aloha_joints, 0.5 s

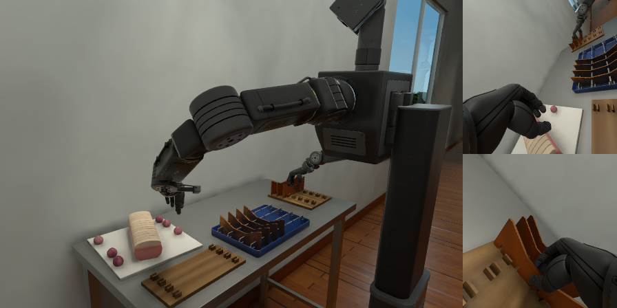R joints 12 51 -28 72 68 -27 -17, 516 -422 54, 10 2 -99, 98 18 10, 16, tips 13 25 105, 17 54 106, 3 54 106, -11 54 102, -23 55 92. L joints 61 88 -97 101 153 -23 -90, 433 370 194, 18 -18 -97, -69 68 -26, 16, tips 13 -25 105, 18 -54 105, 4 -54 105, -11 -54 102, -24 -55 92. Torso joints 922. Base. Camera -287 906 572, 67 -71 -23, -73 -69 2
[1.072, 1.530, -1.689, 1.763, 2.677, -0.405, -1.565, 0.20, 0.013, -0.025, 0.105, 0.018, -0.054, 0.105, 0.004, -0.054, 0.105, -0.011, -0.054, 0.102, -0.024, -0.055, 0.092, 0.209, 0.896, -0.488, 1.258, 1.180, -0.473, -0.290, 0.20, 0.013, 0.025, 0.105, 0.017, 0.054, 0.106, 0.003, 0.054, 0.106, -0.011, 0.054, 0.102, -0.023, 0.055, 0.092, 0.922, 0.000, 0.000, 0.000]

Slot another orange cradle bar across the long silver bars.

[1.072, 1.530, -1.689, 1.763, 2.678, -0.405, -1.565, 0.20, 0.013, -0.025, 0.105, 0.018, -0.053, 0.105, 0.004, -0.053, 0.105, -0.011, -0.054, 0.102, -0.024, -0.055, 0.092, 0.208, 0.897, -0.487, 1.259, 1.177, -0.472, -0.287, 0.00, 0.013, 0.034, 0.105, 0.018, 0.042, 0.106, 0.003, 0.044, 0.105, -0.011, 0.044, 0.102, -0.023, 0.048, 0.092, 0.922, 0.000, 0.000, 0.000]
